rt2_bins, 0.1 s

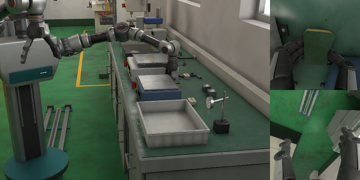R 659 -123 363, 0 0 -100, 0 100 0, 126, tips 0 -75 145, 23 74 147, 0 74 147, -23 74 147. L 521 770 27, 0 0 -100, 87 -49 0, 54, tips 0 39 145, 23 -32 148, 0 -33 147, -23 -33 147. Base. Camera 1936 -577 696, -75 56 -35, 60 80 0

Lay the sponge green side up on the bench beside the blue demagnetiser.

0 128 128 128 128 128 128 0 128 128 128 128 128 128 128 128 128 128 128 128 128 128 128 128 128 128 91 128 129 127 128 126 127 128 126 127 128 126 127 128 128 128
